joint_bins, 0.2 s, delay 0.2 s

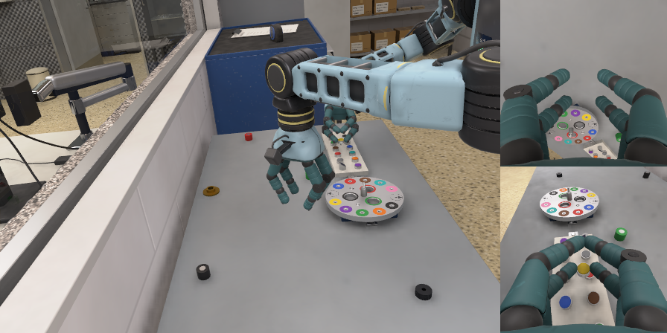R joints -21 61 0 100 129 -68 -9, 365 -250 76, 12 91 -39, 99 -13 0, 0, tips 19 -5 131, 19 8 131, -19 15 131, -19 -16 131. L joints 86 38 -90 92 -94 88 21, 506 153 145, 0 1 -100, 84 -54 0, 30, tips 18 23 131, 19 -23 131, -19 -22 131, -19 23 131. Torso joints 657. Base. Camera 540 767 531, 7 -88 -46, -99 -2 -11

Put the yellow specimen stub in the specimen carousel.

161 109 99 126 106 128 145 0 128 128 128 128 128 128 128 128 128 128 128 128 128 128 128 128 128 128 128 68 128 128 128 128 128 128 128 128 128 128 128 128 128 128 128 128
